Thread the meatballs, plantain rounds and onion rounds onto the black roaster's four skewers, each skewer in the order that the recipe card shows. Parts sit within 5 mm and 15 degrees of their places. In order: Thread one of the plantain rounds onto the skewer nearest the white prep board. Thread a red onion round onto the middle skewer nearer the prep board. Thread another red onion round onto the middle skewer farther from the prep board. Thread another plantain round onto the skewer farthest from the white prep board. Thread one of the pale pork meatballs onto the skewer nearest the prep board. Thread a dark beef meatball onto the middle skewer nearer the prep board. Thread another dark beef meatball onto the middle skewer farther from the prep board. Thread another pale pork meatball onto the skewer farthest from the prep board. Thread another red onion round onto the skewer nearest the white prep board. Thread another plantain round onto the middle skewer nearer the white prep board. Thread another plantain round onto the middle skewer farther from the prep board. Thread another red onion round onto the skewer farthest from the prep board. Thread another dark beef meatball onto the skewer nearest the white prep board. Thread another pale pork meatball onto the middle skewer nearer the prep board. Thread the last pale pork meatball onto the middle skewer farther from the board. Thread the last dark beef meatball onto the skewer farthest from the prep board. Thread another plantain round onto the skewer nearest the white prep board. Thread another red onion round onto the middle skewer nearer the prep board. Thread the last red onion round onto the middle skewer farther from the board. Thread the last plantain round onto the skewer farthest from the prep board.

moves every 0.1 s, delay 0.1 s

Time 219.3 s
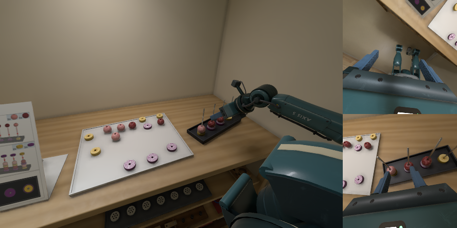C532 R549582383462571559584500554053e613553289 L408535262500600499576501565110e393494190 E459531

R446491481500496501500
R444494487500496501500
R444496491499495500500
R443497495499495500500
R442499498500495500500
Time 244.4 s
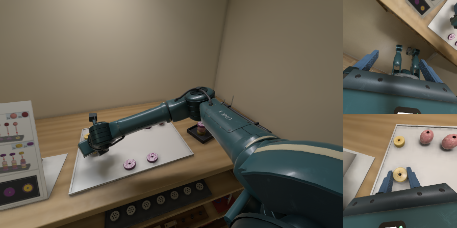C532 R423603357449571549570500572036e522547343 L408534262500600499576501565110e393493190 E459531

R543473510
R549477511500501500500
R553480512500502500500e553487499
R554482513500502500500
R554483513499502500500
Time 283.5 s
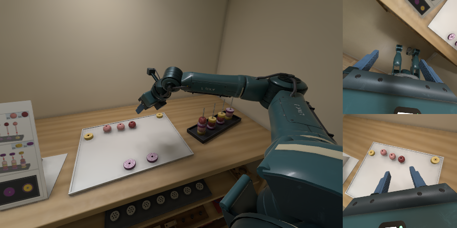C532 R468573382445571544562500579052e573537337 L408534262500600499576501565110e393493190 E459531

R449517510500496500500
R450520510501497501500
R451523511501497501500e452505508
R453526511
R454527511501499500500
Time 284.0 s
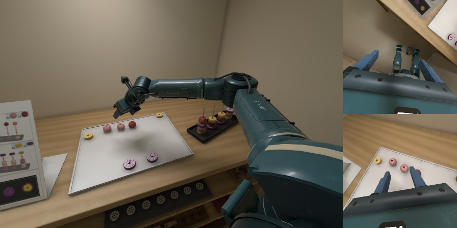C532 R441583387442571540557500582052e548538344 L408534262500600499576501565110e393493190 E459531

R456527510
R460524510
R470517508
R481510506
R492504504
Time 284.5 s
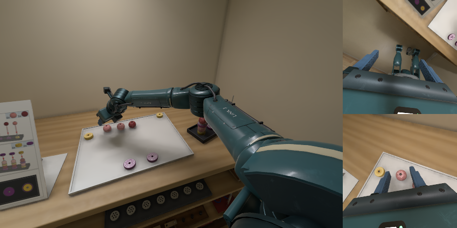C532 R422594391442571539556500583052e524544343 L408534262500600499576501565110e394493190 E459531

R498501502
hold
hold
R501504500
R501510500
R501519499
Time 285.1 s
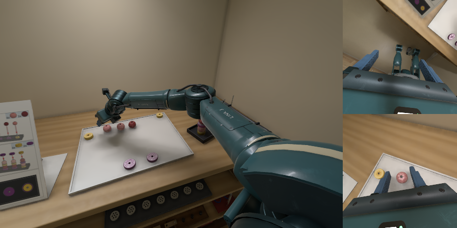C532 R420596392442571540556500583052e521545343 L408534262500600499576501565110e394493190 E459531

R500524499
R500521500500499500500
R500514500
R501507500
R500503500
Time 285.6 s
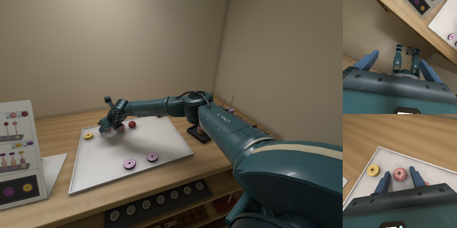C532 R421605392441571539556500583052e521550342 L408534262500600499576501565110e394493190 E459531

hold
R500501500
hold
R500500500500500500495
R500500500
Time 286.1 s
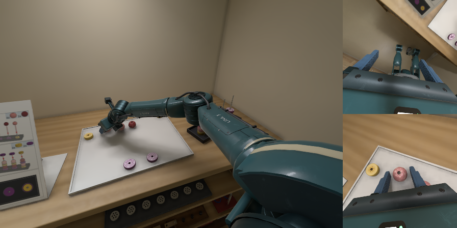C532 R421606392441571539556500583052e521551342 L408534262500600499576501565110e394493190 E459531

hold
R500500500500500500495
hold
R500500500500500500495
hold
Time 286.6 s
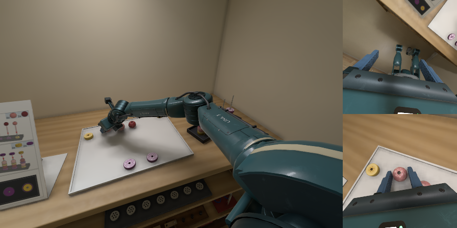C532 R421606392441571539556500583038e521551342 L408534262500600499576501565110e394493190 E459531

R500500500500500500495
hold
hold
R500500500500500500495
hold
R500500500500500500505
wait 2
R502493500
R505485500
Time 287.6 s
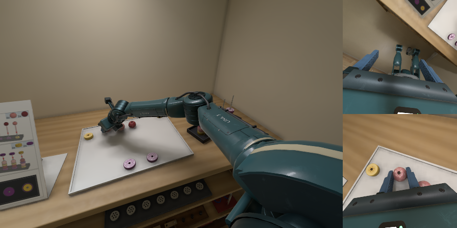C532 R421606392441571539556500583033e521551342 L408534262500600499576501565110e394493190 E459531

R517475499e520483506
R530470498500501500500
R543471498
R550476498499502500500
R553480498499503500500
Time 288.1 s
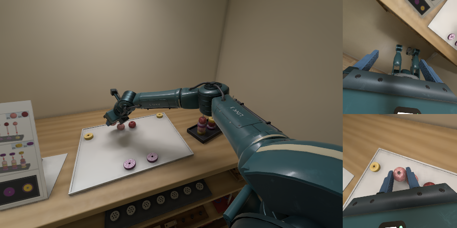C532 R432594391441570540557500582033e534544345 L408534262500600499576501565110e393493190 E459531

R554481498499503500500
R554482498500504500500
R555483498500505500500
R556483498500506499500
R555484499499506499500
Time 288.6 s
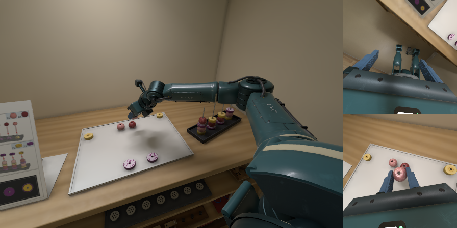C532 R459584390444570544562500578033e561540342 L408534262500600499576501565110e393493190 E459531

R554484499499506500500
R556484499500506500500
R556485498500506500500
R556485499500507500500
R555485499500507500500
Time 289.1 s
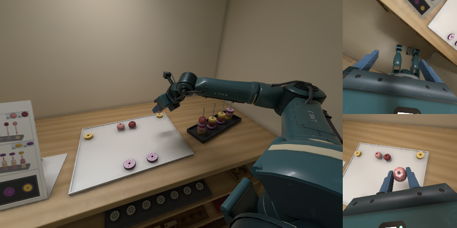C532 R488576389449570550570500571033e584541330 L408534262500600499576501565110e393493190 E459531

R555486499499506500500
R555486499499506500500
R555487500500506500500e526511468
R556489500500505499500e524513468
R556492500500504499500e520515469
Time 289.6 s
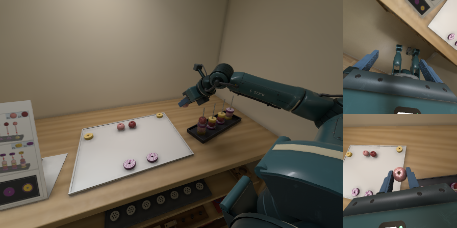C532 R517568388455570555578500563033e601545314 L408534262500600499576501565110e393493190 E459531

R557496501500503500500
R556500502500503500500
R553503504
R550504506
R537504507
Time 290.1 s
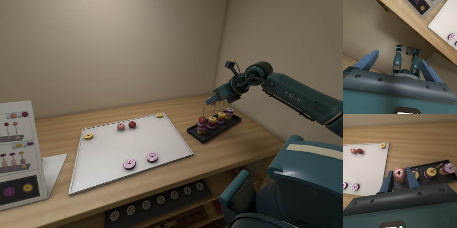C532 R546567388458570557581500559033e610551298 L408534262500600499576501565110e393493190 E459531

R523502507
R510501505
hold
hold
hold
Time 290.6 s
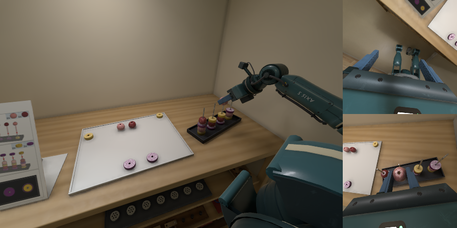C532 R557568391459571557581500559033e611552295 L408534262500600499576501565110e393493190 E459531

R495500506e497502507
R490501512
R486501517
R486502517
R489503513
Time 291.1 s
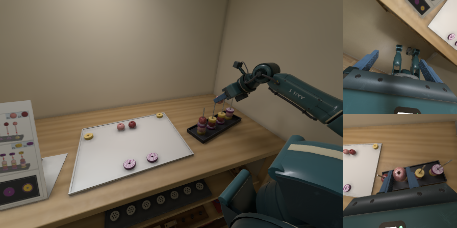C532 R553568396458571557581500559033e610551299 L408534262500600499576501565110e393493190 E459531

R495505507
R499507502
R500509500
R500514499
R500519500
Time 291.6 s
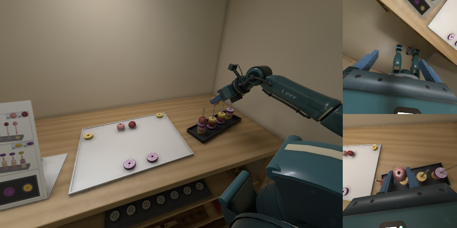C532 R551572398459571557581500559033e608550303 L408534262500600499576501565110e393493190 E459531

R500527500
R500531500e501504497
R500530499
R500525499
R500519499
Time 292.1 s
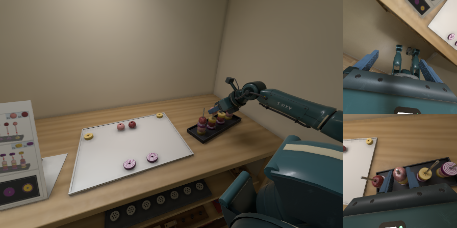C532 R551586398459571558581500559033e609551301 L408534262500600499576501565110e393493190 E459531

R500513500
R500507500
R500504500500500500514
hold
hold
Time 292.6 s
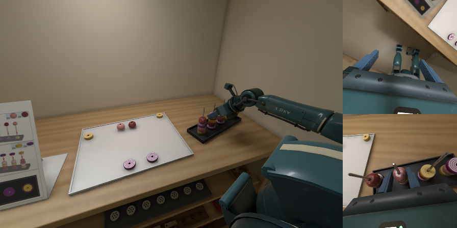C532 R551591398459571558581500559040e609551301 L408534262500600499576501565110e393493190 E459531

hold
hold
R500500500
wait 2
R502495495
R504488489
R501478479
R495470470499500500505
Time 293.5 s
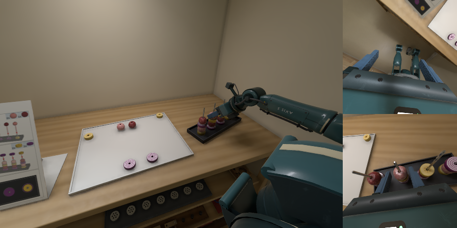C532 R552589396459571558581500559047e610551299 L408534262500600499576501565110e393493190 E459531

R484467465499499500500e506505484
R474469464500498500500e503505491
R464472468500496500500e500501501
R458476472499494500500e497496511
R450481479500492500500e491492524
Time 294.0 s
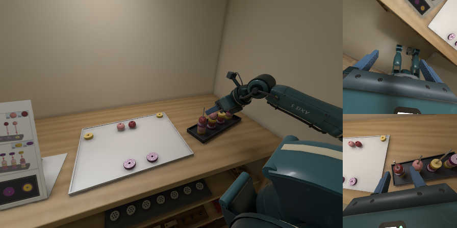C532 R542573380457571557580500560052e612552293 L408534262500600499576501565110e393493190 E459531

R446487486500491500500e488490531
R443492494500490500500e482488538
R443496500499489500500
R444501506500489500500
R444505510500489500500
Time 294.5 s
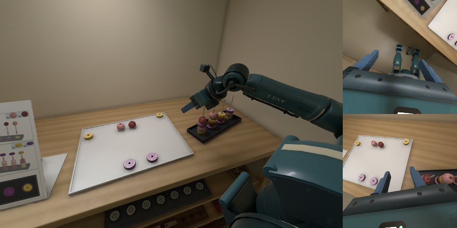C532 R514567374449571549569500572052e604547309 L408534262500600499576501565110e394493190 E459531

R444507513500489501500
R446508515500490501500
R447510516501491500500
R448513515501491500500
R448516515500492500500e458494526
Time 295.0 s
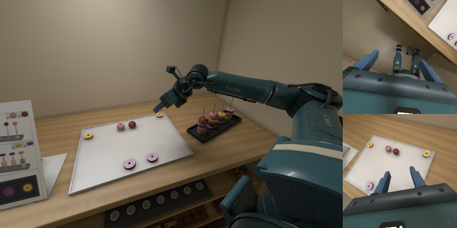C532 R486571381441571538554500584052e586540329 L408534262500600499576501565110e393493190 E459531

R449518515500493501500e456495523
R450521515501494501500e455498520
R452525515501495500500
R453527515501496500500
R454528515501497500500
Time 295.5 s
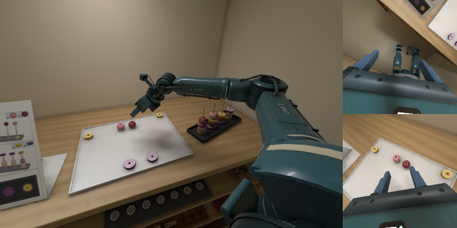C532 R459581388436571530543500590052e563539341 L408534262500600499576501565110e394493190 E459531

R456529515
R460526514
R471518511
R481510508
R492504505
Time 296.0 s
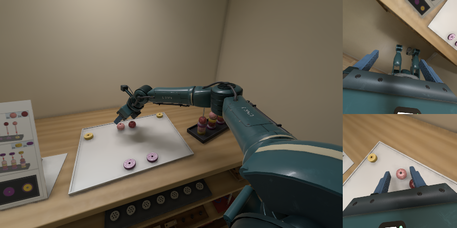C532 R438594394436571528540501591052e539545345 L408534262500600499576501565110e394493190 E459531

R497502502
hold
hold
R501504500
R502509499
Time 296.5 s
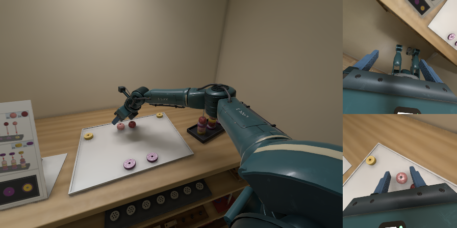C532 R435596396436571529541500591052e536546345 L408534262500600499576501565110e394493190 E459531

R502518499
R501523499
R501521499
R500514500
R500507500
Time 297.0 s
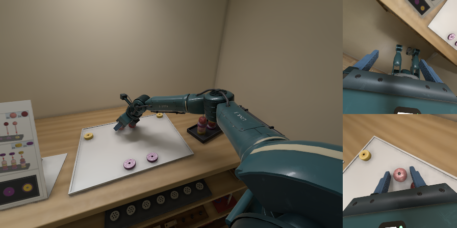C532 R436605395436571529541500591052e536550344 L408534262500600499576501565110e394493190 E459531

R499503500
R500501500
R500500500500500500495
hold
R500500500500500500495
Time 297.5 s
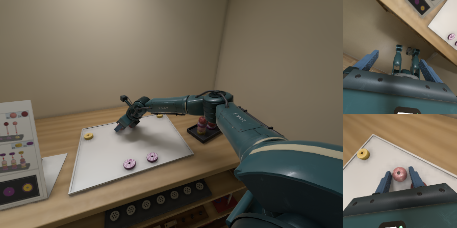C532 R436606395436571529541500591047e536551344 L408534262500600499576501565110e393493190 E459531

hold
R500500500500500500495
hold
R500500500500500500495
hold
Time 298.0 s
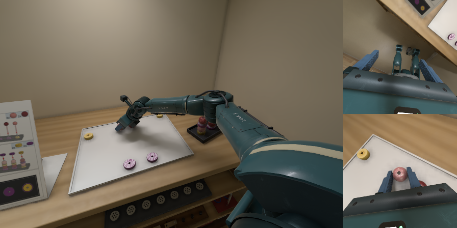C532 R436606395436571529541500591037e536551344 L408534262500600499576501565110e394493190 E459531

hold
R500500500500500500495
hold
R500500500500500500505
hold
R500499500
R502493500
R505485500
R516476500
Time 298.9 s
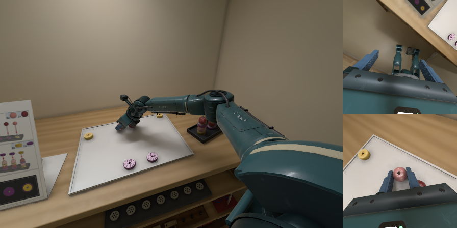C532 R437604395436571529541500591034e536550344 L408534262500600499576501565110e394493190 E459531

R528470500e532482500
R540470500500501500500
R548474499499503500500
R552479500499504500500
R553481501500506500500
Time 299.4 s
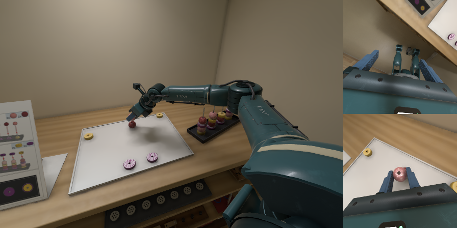C532 R455590395436571531544500590034e553543344 L408534262500600499576501565110e393493190 E459531

R554482501500507500500
R553483501499508500500
R554484502499509500500
R555485502500511500500
R556486501500511500500
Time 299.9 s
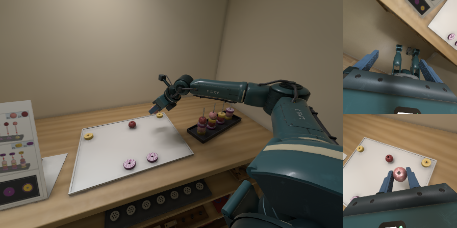C532 R483581396441571540556500583034e576541335 L408534262500600499576501565110e393493190 E459531

R554486501500511500500
R555486502500511500500
R554486502500511500500
R555486503499511500500
R555485503499510500500
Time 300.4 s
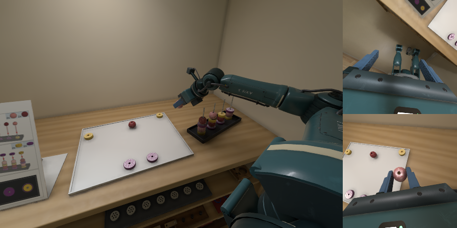C532 R511574396450570551571500570034e595543322 L408534262500600499576501565110e393493190 E459531

R556486503500510500500
R556487503500510499500e518509474
R555490503500509499500e516510476
R556492503500507500500e514512476
R556497503500505500500
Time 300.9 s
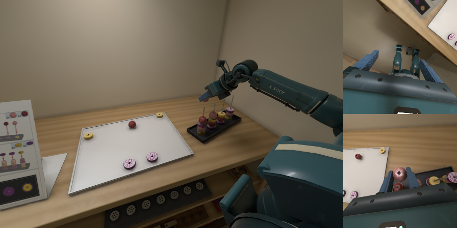C532 R540567397460571558582500557034e605546308 L408534262500600499576501565110e394493190 E459531

R557500504500504500500
R553503506
R548504508
R535503509500501500500
R523502508
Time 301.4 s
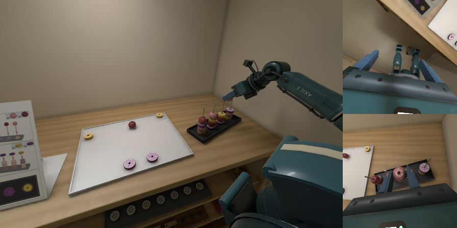C532 R567568399462570560585500553034e610550298 L408534262500600499576501565110e393493190 E459531

R510501505
R503500502500500499500
hold
hold
R495500506
